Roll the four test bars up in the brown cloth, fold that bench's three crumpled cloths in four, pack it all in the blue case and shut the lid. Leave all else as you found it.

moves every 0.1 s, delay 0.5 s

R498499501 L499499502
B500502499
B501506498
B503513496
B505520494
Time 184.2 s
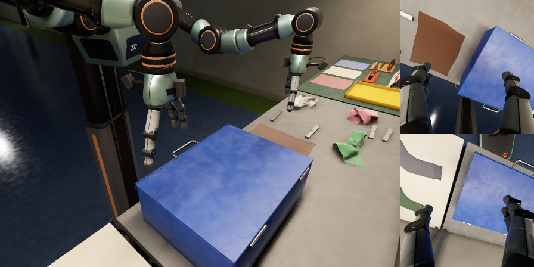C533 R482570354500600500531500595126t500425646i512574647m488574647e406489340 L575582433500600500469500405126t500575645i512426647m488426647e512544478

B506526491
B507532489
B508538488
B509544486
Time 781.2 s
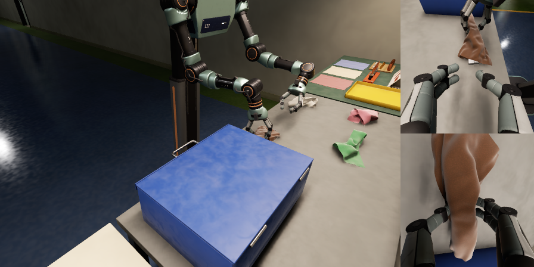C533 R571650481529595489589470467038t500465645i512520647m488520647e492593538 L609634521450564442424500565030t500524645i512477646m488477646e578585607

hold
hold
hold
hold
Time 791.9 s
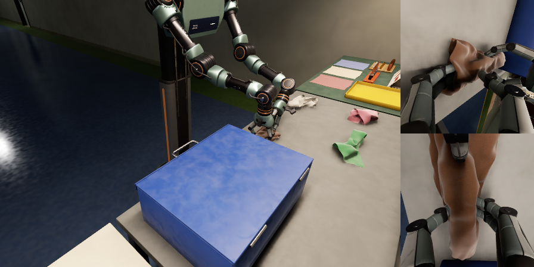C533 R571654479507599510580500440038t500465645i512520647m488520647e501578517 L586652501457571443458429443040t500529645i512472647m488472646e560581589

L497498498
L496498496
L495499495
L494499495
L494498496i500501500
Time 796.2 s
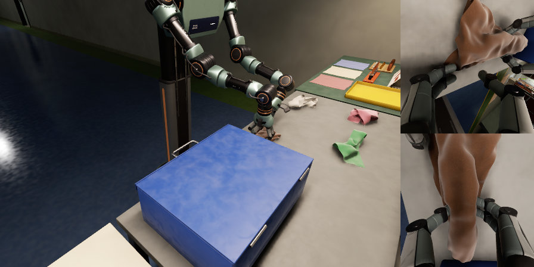C533 R571654479507599510580500440038t500465645i512520647m488520647e501578516 L578653512450579463457441432040t500529645i512472646m488472646e556583590

L488499506505503505500
L489499506504502505500
L491498504
Li500499501
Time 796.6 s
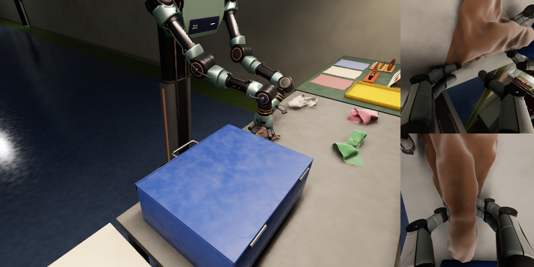C533 R571654479507599510580500440038t500465645i512520647m488520647e501578517 L574653514444577470458442430040t500529645i512472646m488472646e556582589

hold
hold
L495499502502501502500
L491499503503502504500
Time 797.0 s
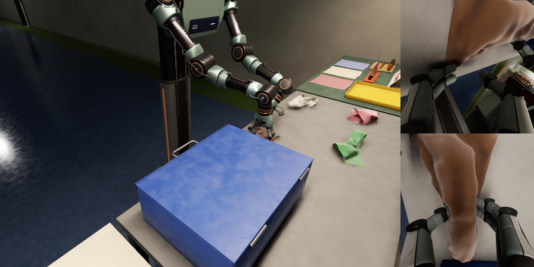C533 R571654479507599510580500440038t500465645i512520647m488520647e501578517 L570653516438575477460444428040t500529645i512473646m488472646e557581587

L489499504503502504500
L488499504503502504500
L488499504503502504500
L489498504503501504500i500499500
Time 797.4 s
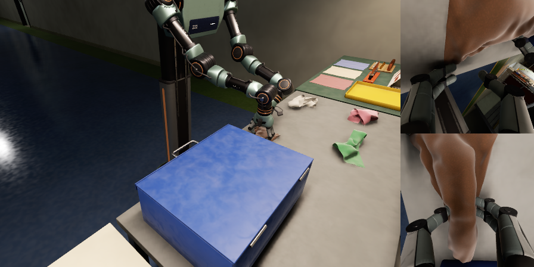C533 R571654479507599510580500440038t500465645i512520647m488520647e501578516 L569653516437574477460444427040t500529645i512472647m488472646e557581587

L493498503
hold
hold
hold
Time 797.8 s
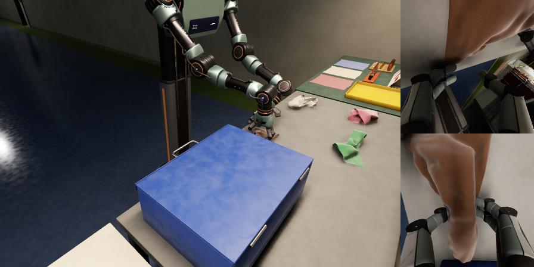C533 R571654479507599510580500440038t500465645i512520647m488520647e501578516 L564653517432571483461445426040t500529645i512473647m488472646e558579585

R499498501499500501500
R500499502498500502500
R501499502497500502500 L499499502
R501499502497500502500
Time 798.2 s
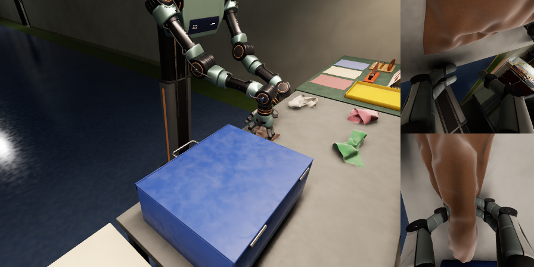C533 R571654479507599510580500440038t500465645i512520647m488520647e501578516 L562652518430570484462446425040t500529645i512472647m488472646e558579584

R500499502
hold
hold
R499501501499500500500
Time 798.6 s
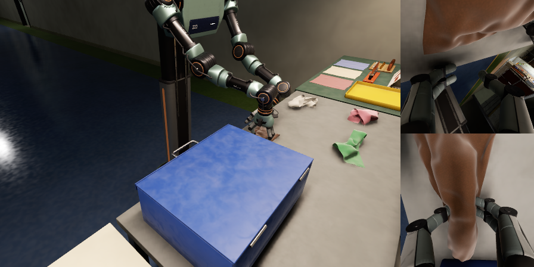C533 R571654479505600507580500440038t500465645i512520647m488520647e502578517 L562652518430570484462446425040t500529645i512472647m488472646e558579584

Rt500524493i500484493m500484493
Rt500507499i500505499m500504499
Rt500495500i500519499m500519499
Rt500492501i500521500m500521500
Rt500490501i500519500m500519500
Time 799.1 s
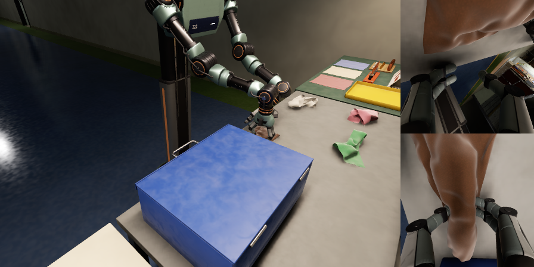C533 R571655479504600506580500440038t500465645i512520647m488520647e503577517 L562653518430570484462446425040t500529645i512472647m488472646e558579584

Rt500494500i500508500m500508500
Rt500499500
Ri500499500m500499500
hold
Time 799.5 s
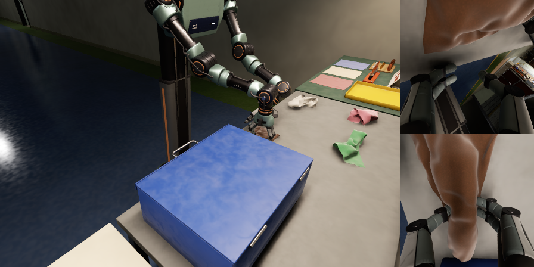C533 R571655480504600505580500440048t500464645i512529647m488529647e503577517 L562653518430570484462446425040t500529645i512472647m488472646e558579584

hold
hold
hold
hold
